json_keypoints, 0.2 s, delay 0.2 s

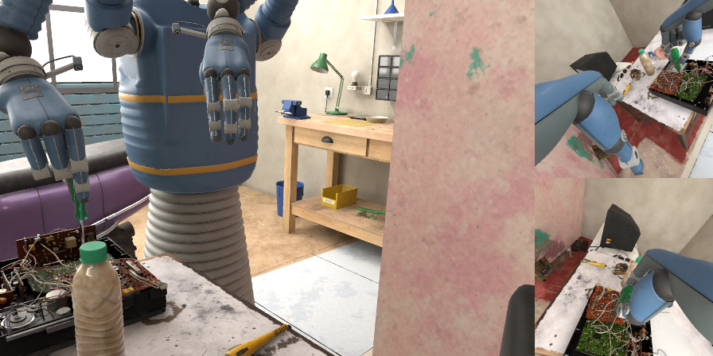R 507 -576 231, 11 17 -98, 98 -16 8, 6, tips 26 54 197, 30 100 199, 11 71 102, -18 61 94. L 482 -237 318, -1 0 -100, -86 50 1, 154, tips 26 17 196, 37 -167 198, 7 -168 200, -22 -169 194. Camera 1344 -842 464, -72 64 -25, 66 75 2
{"right": {"points": [493.9, -596.5, 348.1, 494.2, -573.6, 229.6, 519.5, -577.7, 231.6], "thumb": [26.0, 53.8, 196.8], "index": [29.6, 99.7, 199.4], "middle": [11.2, 71.0, 101.7], "ring": [-18.2, 60.9, 94.4]}, "left": {"points": [482.5, -237.4, 437.8, 406.8, -193.5, 318.3, 556.7, -281.1, 317.4], "thumb": [26.4, 17.3, 196.4], "index": [37.1, -167.0, 198.5], "middle": [7.1, -167.7, 199.6], "ring": [-22.1, -168.5, 193.7]}}

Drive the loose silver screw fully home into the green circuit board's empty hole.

{"right": {"points": [479.0, -582.8, 348.3, 494.1, -566.9, 229.9, 507.8, -582.0, 231.4], "thumb": [28.0, 63.1, 194.5], "index": [30.8, 89.5, 196.6], "middle": [11.2, 71.1, 101.6], "ring": [-18.2, 60.8, 94.5]}, "left": {"points": [482.8, -237.0, 437.7, 407.5, -193.3, 317.9, 557.5, -280.7, 317.5]}}
